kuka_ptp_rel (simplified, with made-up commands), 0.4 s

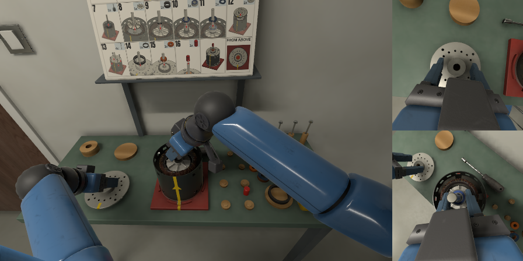R joints -46 14 92 0 -71 0, 471 195 944, 39 41 -82, 72 -69 0, 39. L joints 43 1 88 28 -67 -56, 468 445 828, 57 -7 -82, -12 -99 0, 66. Torso joints 754. Base. Camera 105 140 1314, 77 -1 -64, -5 -100 -5

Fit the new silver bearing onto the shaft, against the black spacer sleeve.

R: PTP_REL {A1 -0.06, A2 -0.14, A3 -1.89, A4 -0.04, A5 2.01, A6 0.06}
R: GRIP(29.2)
L: PTP_REL {A1 0.01, A2 0.03, A3 -0.06, A4 0.01, A5 0.01, A6 -0.01}
